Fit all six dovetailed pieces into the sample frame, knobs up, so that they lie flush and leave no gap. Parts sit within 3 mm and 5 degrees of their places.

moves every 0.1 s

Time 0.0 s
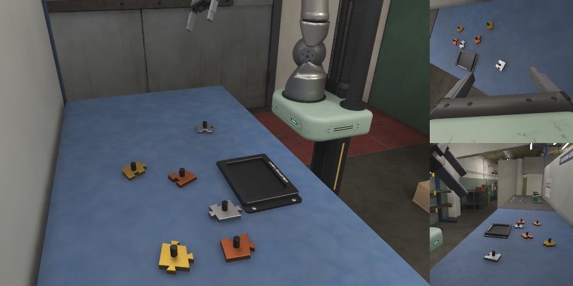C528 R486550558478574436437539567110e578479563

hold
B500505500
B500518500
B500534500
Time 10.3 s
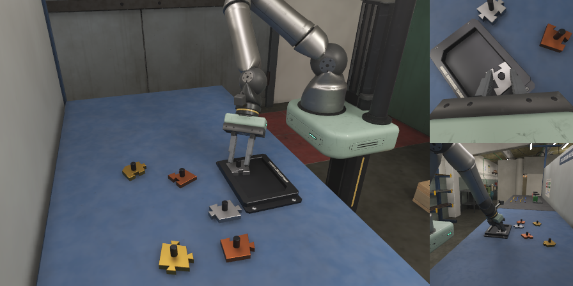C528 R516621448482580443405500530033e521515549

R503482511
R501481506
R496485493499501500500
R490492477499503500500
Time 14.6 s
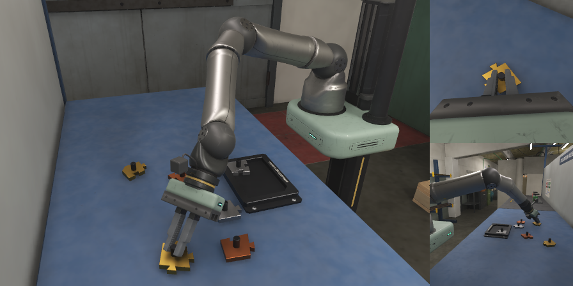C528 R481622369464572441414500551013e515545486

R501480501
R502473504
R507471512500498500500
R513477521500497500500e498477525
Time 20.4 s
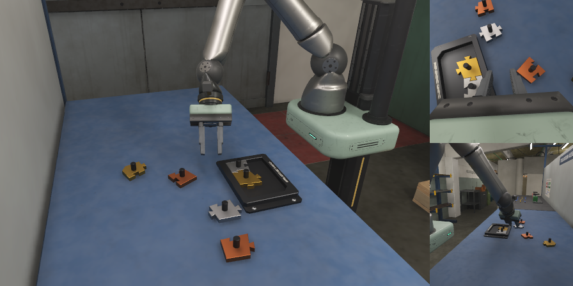C528 R498612444502574432400500496033e529504535

R454501504503484500500
R464505500502487500500
R475507497501490501500
R486507497501494501500
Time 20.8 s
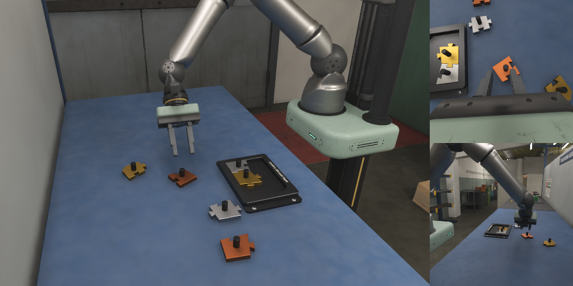C528 R479614445518576437404500473033e521512527

R495505497
R499502498
hold
hold
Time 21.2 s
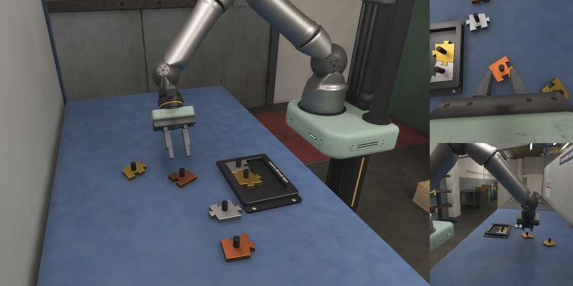C528 R478615444519576438404500471033e520514526

hold
R501503497
R502508494
R503512490
R503514489
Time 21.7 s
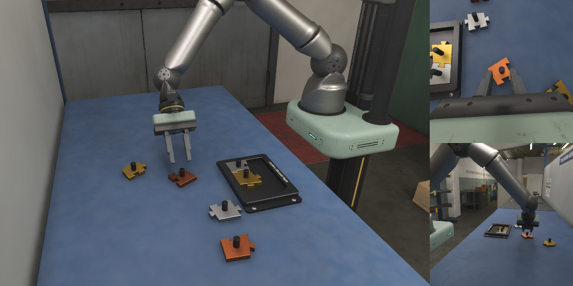C528 R479618441519576438404500471033e519515525

R503513489
R503511491
R502507494
R501504496
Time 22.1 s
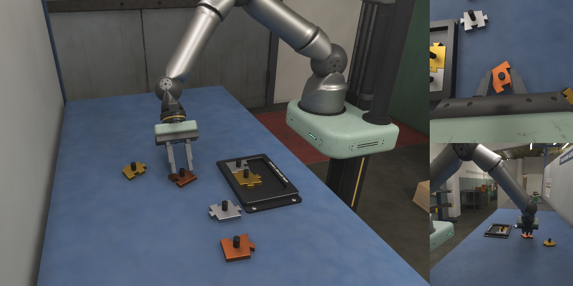C528 R480623437519576438404500471033e517518522

R501502498
hold
hold
R500500500500500500467
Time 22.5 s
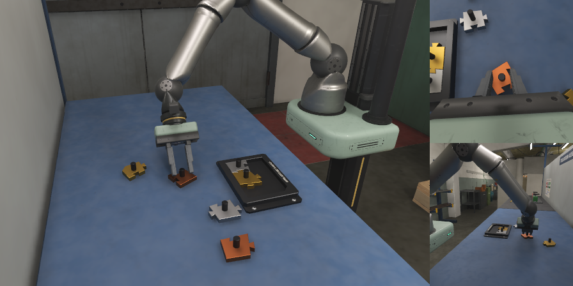C528 R480623437519576438404500471033e516519522

hold
hold
hold
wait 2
R500496500e500499504
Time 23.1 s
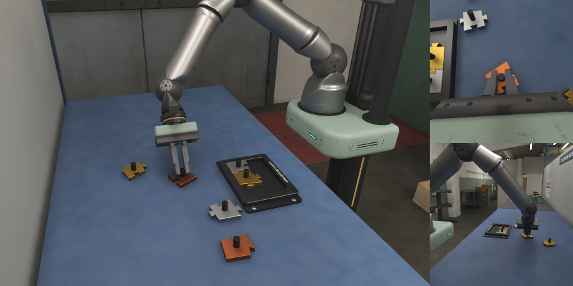C528 R480623437519576438404500471013e516519522

R500490500
R500480500
R501474500500501500500
R503473499500505500500
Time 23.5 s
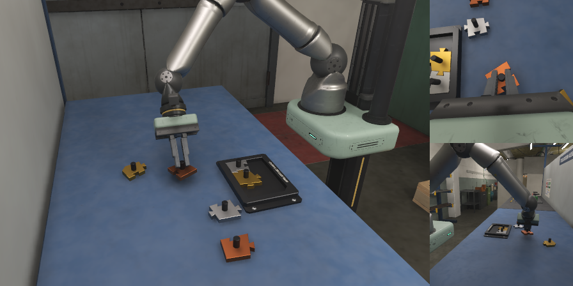C528 R480616437518576438404500471013e520515523

R506478498499509500500
R509486496499513500500
R511493495500516500500
R513498495500517499500
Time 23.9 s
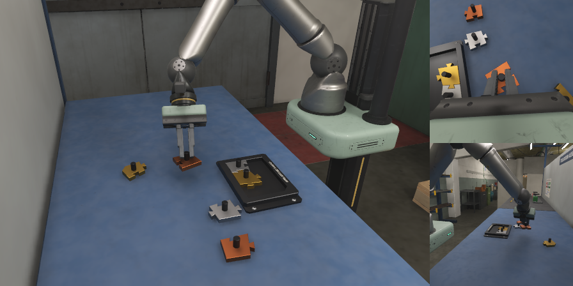C528 R484610435506576435400500490013e527506524

R514499495500518499500
R513499495500519500500
R514499495500518500500
R514499496500518500500
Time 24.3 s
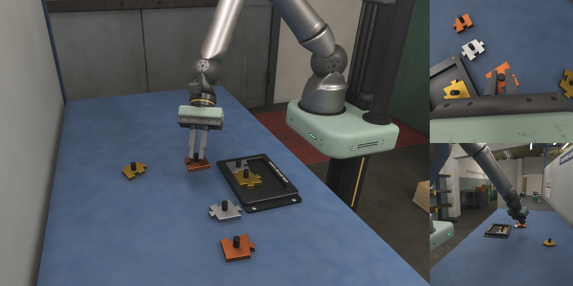C528 R490610433488576436402500518013e532502525

R513499496500519500500
R514499496500519500500
R514500496500518500500e497503503
R514499495500518500500e498502497
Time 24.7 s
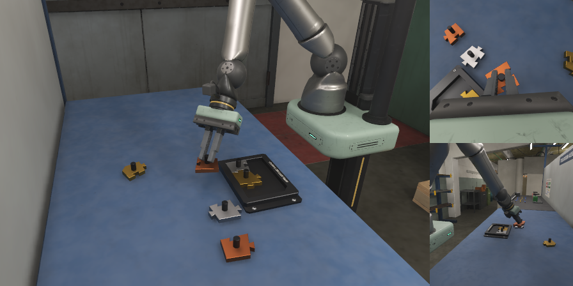C528 R496610431470576443411500546013e531502527

R514499494500518500500e499501491
R514499495500518500500e501501486
R514499495500518500500e503500483
R514500496500519500500e504500479
